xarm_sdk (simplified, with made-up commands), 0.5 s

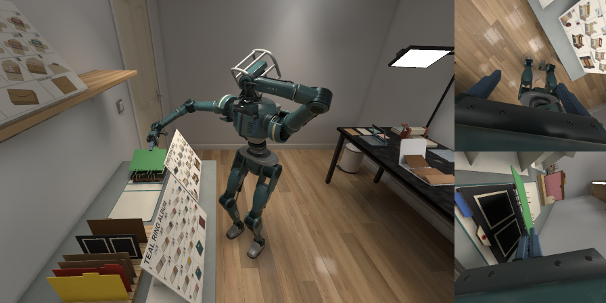R 528 -462 969, 61 70 -37, 24 28 93, 1. L 313 163 1270, 0 0 -100, 0 -100 0, 110. Base. Camera 998 746 1649, -61 -62 -50, -72 69 2
right.set_servo_cartesian([527.7, -462.0, 969.4, 111.6, 0.1, 138.7])
right.set_gripper_position(6)
left.set_servo_cartesian([312.8, 163.0, 1269.7, 179.9, 0.0, 0.1])
left.set_gripper_position(850)
base.move(0.0, 0.0, 0.0)

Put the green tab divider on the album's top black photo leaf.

right.set_servo_cartesian([528.9, -458.4, 963.9, 111.7, 0.2, 138.7])
right.set_gripper_position(3)
left.set_servo_cartesian([312.6, 163.2, 1269.6, 179.9, 0.0, 0.1])
